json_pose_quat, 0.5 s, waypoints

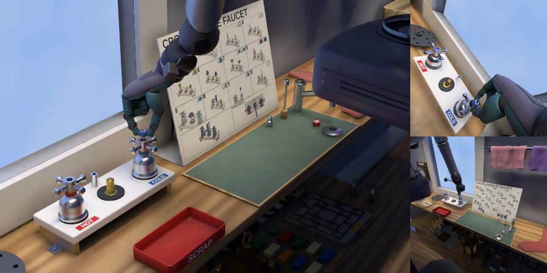R 530 186 154, 0 0 -100, 83 56 0, 7, tips 16 31 124, 16 60 126, 6 45 63, -10 43 56, -22 42 51. Base. Camera -370 872 734, 64 -61 -47, -69 -73 1
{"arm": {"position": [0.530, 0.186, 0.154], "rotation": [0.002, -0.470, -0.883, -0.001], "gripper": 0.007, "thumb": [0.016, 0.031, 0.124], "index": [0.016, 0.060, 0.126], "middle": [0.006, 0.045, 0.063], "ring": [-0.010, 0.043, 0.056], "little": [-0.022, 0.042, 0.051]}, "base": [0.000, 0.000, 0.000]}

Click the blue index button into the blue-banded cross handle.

{"arm": {"position": [0.531, 0.185, 0.149], "rotation": [0.001, -0.470, -0.883, -0.001], "gripper": 0.000, "thumb": [0.017, 0.042, 0.120], "index": [0.017, 0.048, 0.122], "middle": [0.006, 0.045, 0.062]}}
